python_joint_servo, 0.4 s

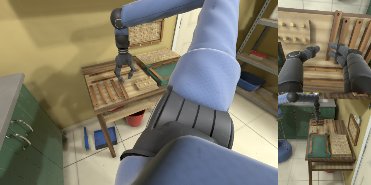R joints 6 112 -15 120 -72 14 64, 488 -658 93, 0 0 -100, 59 81 0, 29, tips 0 -27 177, 15 25 178, -15 25 178. Torso joints 559. Base. Head -63 42. Camera 91 -83 582, 34 -66 -67, -89 -45 0
arm.servo_j([0.111, 1.954, -0.255, 2.093, -1.261, 0.252, 1.124])
arm.gripper.move(0.029)
arm.move_thumb(0.000, -0.027, 0.177)
arm.move_index(0.015, 0.025, 0.178)
arm.move_middle(-0.015, 0.025, 0.178)
torso.move(0.559)
base.move(0.000, 0.000, 0.000)
head.move(-1.098, 0.729)

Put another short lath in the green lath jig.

arm.servo_j([-0.129, 1.969, -0.001, 2.133, -1.240, 0.251, 1.262])
arm.move_thumb(0.000, -0.026, 0.177)
arm.move_index(0.015, 0.024, 0.178)
arm.move_middle(-0.015, 0.024, 0.178)
